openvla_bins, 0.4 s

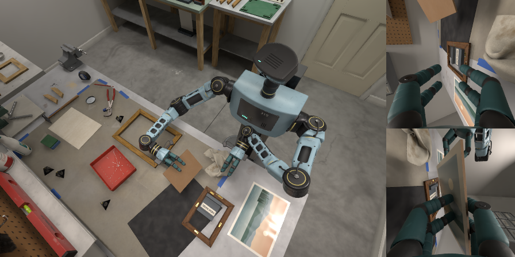R -63 191 941, 83 53 -17, 9 -42 -90, 0, tips 18 -2 126, 19 11 133, -19 13 133, -19 2 124. L 167 214 940, -52 85 -2, 28 19 94, 32, tips 19 24 131, 19 -24 131, -19 -24 131, -19 24 131. Base. Camera 1047, -6 -50 -86

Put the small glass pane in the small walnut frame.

164 163 115 128 126 124 0 128 127 129 128 128 128 128 128 128 128 126 129 128 128 128 127 127 129 74 128 128 128 128 128 128 128 128 128 128 128 128 128 128 128
